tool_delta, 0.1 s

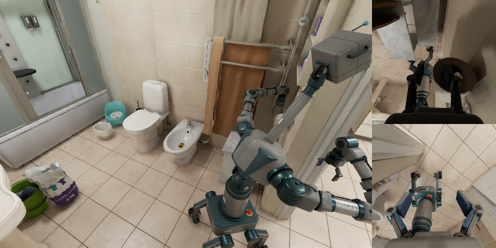R 793 789 651, 0 100 0, 18 0 -98, 96. L 782 810 1285, -14 95 -27, 89 0 -45, 46. Base. Camera 1621, 1 58 82, 100 -1 0

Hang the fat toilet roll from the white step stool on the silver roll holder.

R500500500 L506475491500510500500 B500500500
